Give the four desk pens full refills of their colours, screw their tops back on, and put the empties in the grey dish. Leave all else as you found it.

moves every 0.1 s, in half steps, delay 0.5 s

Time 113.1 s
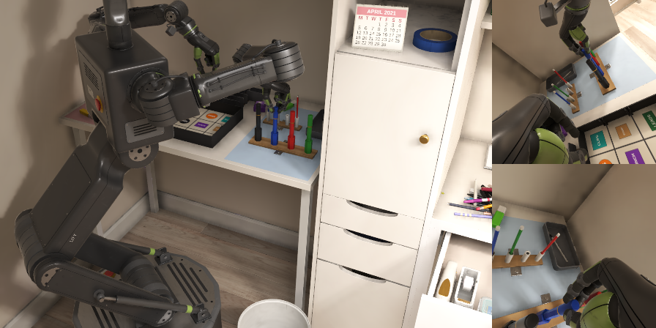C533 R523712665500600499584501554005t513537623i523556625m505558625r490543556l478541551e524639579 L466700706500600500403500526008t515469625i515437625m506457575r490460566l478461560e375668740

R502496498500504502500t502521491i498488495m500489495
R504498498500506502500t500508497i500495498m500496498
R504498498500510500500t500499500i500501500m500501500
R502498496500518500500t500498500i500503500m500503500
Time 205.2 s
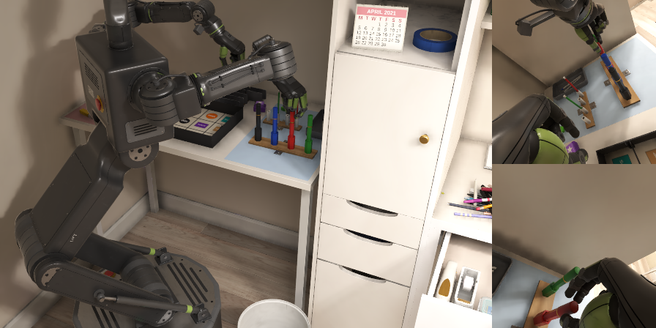C533 R537712658500600500562500421021t515529624i523565625m506565625r490540563l478539557e517646607 L488700708500600500403500526008t515470624i515437625m507457574r491460566l479461559e395661743

R500494500502546498500
R498496500502514500500
hold
hold
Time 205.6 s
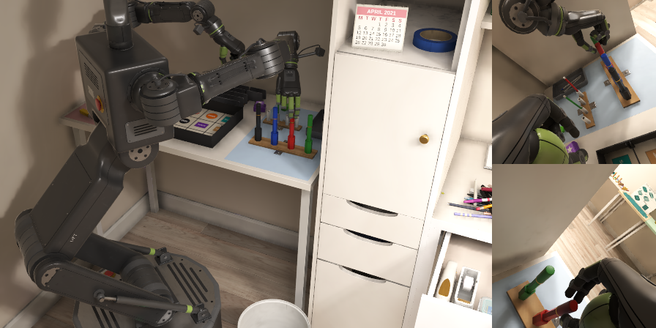C533 R536713658499600499482499402021t515529624i523565625m506565625r490540566l479539559e510651618 L488700708500600500403500526008t515470624i515437625m507457574r491460566l479461559e396661743

R497498494t500503500i500496500m500496500
R497498494500496500500
Ri500496500m500496500
R498498496500494500500t500502500i500496500m500496500
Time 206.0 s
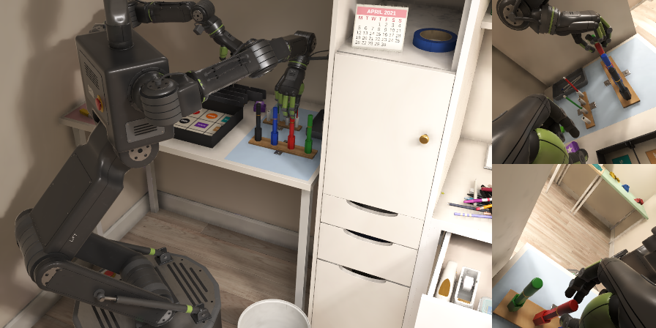C533 R537712658500600499454499411021t515529624i523565625m506565625r490540566l479539559e507652621 L488700708500600500403500526008t515470624i515437625m507457574r491460566l479461559e395661743

R498498496500492500500t500502500i500496500m500496500
R500500496500484500500e505504491
R499500494500446500500t500498500i500501500m501500500e519498476 Le502502502
R499500494500404500500t500505499i500498499m500498499l500500499e530488458
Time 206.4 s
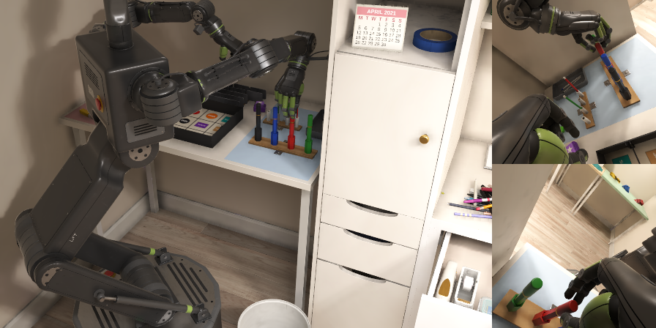C533 R537712658500600499456499410015t515532624i523562625m506562625r490540566l479539559e507651620 L488700708500600499403500526008t515470624i515437625m507457574r491460566l479461559e395661743

R498498498502384500500t501513496i499494498m500495497r500500497l500500497
R498492500502380500500t501518494i499492497m499492496l501500497
R498496496500380500500t501515495r500500497
R500498496500380500500i498492497m500492497r500500497l501501498
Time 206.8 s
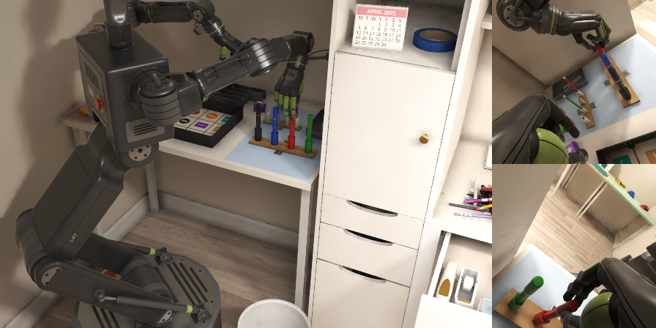C533 R537712658500600499466499406011t515533624i524558625m506558625r490540566l479539559e510650618 L488700708500600500403500526008t515470624i515437625m507457574r491460566l479461559e395660743

R500500496500380500500t500514495m500493497l500500498e528470424
R498500496500380500500r500500497l500500498
R498498498500380500500r500500497l500500498
R498498498500380500500
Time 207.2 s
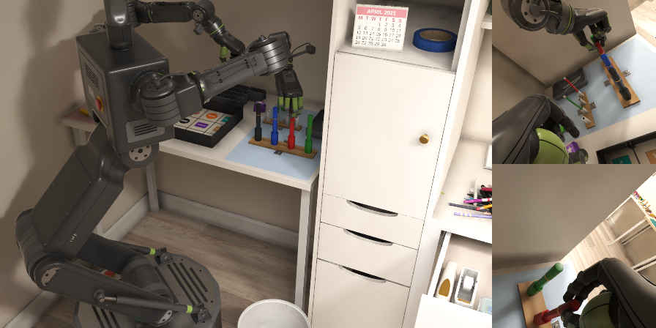C533 R537712658500600500549500413006t516535623i524557625m506557624r490540563l479539557e516642606 L488700708500600499403500526008t515470624i515437625m507457574r491460566l479461559e395661743

R498498496500380502500r499501498l500501498
R498498496500382502500
R500498496502400500500e506506427
R500498498502420500500t499514495r500501499l500501499
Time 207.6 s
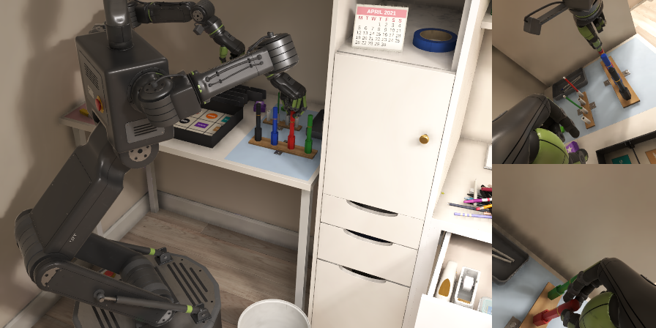C533 R536713658500600500599500484006t517535623i523557624m506556624r491540560l479540554e521636588 L488700708500600499403500526008t515470624i515437625m507457574r491460566l479461559e396661743

R498500498500428502500
R500500498500448502500
R502498498502476500500t498514495r500501499
hold
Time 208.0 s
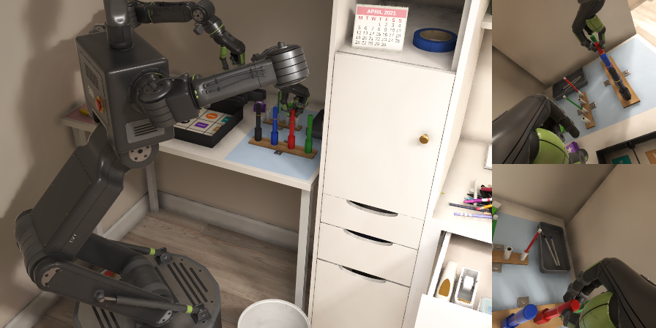C533 R536712658500600500576500565006t517535623i523557625m506556624r490541557l479541552e524636569 L488700708500600499403500526008t515470624i515437625m507457574r491460566l479461559e395661743

hold
hold
hold
R498498498500508500500t499509497i499495498m500496498r500501500
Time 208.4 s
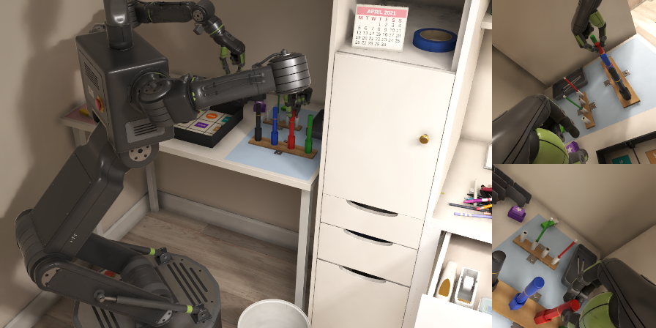C533 R536712658500600500540500592006t516535623i523557624m506556624r490541557l478542551e524637564 L488700708500600500403500526008t515470624i515437625m507457574r491460566l479461559e395661743

R498498498498520500500t500502500i500499500m500499500r500501500
R498500498498546500500t500498500i500502500m500501500r500499500e505518511
R500498498500572500500t500497500i500504500m500504500r500499500
R500498500502588500500t500496500i500504500m500504500
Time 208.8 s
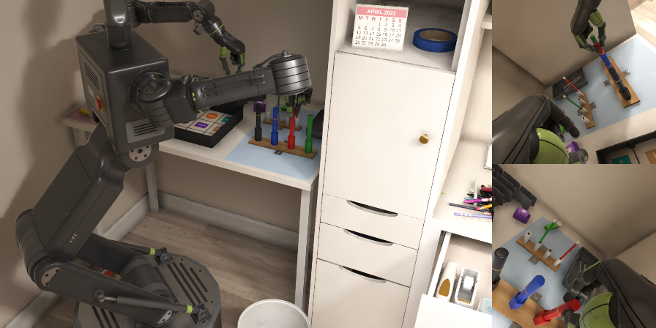C533 R536712658500600500539499592006t516535623i523557624m506557624r490542556l478542551e524637564 L488700708500600500403500526008t515470624i515437625m507457574r491460566l479461559e395661743

R500496500500604500500t500497500i500503500m500503500
R498498500500616500500i500503500m500503500r500499502l500499501
R498498500500620498500t500499500m500503500r500499504l500499503
R498498498498622498500i500502501m500503501l500499503
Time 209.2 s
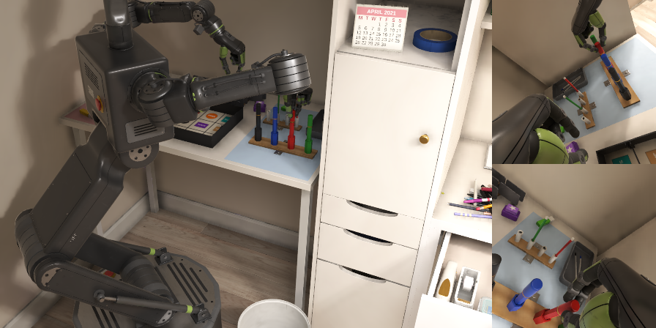C533 R536713658500600499561501580010t516533624i523558625m506558625r490542556l478542551e525639567 L488700708500600500403500526008t515470624i515437625m507457574r491460566l479461559e395661743

R498498496498622500500t500499501i500502501r500499506l501499506
R498498496500622500500l501499504
R498500496500622500500r500500504l501499504e469530582
R498500498498620502500l500500502e462524579
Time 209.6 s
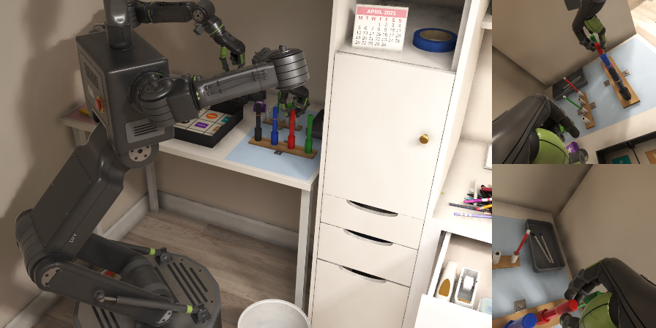C533 R537712658500600501599500514018t516530624i523563625m506563625r490541557l478541552e523640585 L488700708500600500403500526008t515470624i515437625m507457574r491460566l479461559e395661743

R498498498500620500500r500500502
R498496498500618500500e466534558
R499500494500610500500e467522550
R502500496500600500500e463512546
